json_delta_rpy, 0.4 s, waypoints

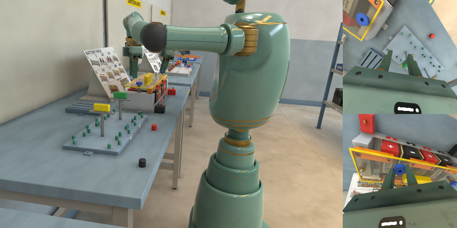R 440 -289 165, 25 15 -96, -49 87 1, 29. L 488 133 203, 1 -1 -100, -50 87 -1, 40. Base. Camera 153 1243 397, 14 -94 -30, -99 -16 5

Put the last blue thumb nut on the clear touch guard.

{"right": {"position": {"x": 45.6, "y": -93.9, "z": 15.0}, "rotation": {"roll": -0.2, "pitch": -0.2, "yaw": -11.8}, "grip": 0.16}, "left": {"position": {"x": -0.8, "y": 0.5, "z": -0.8}}, "base": {"forward": -0.3, "left": -0.1, "turn_left": 0.0}}
